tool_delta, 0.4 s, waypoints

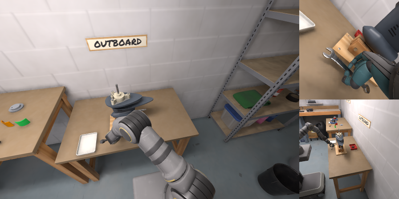R -216 783 430, 0 100 0, -6 0 100, 3, tips 15 27 90, 15 48 91, 5 37 54. Base. Head -12 44. Camera 817, 0 69 72, 100 0 0

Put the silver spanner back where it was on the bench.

R492500496500500503497t501504498i501497498m500500501 B500500500 E500500
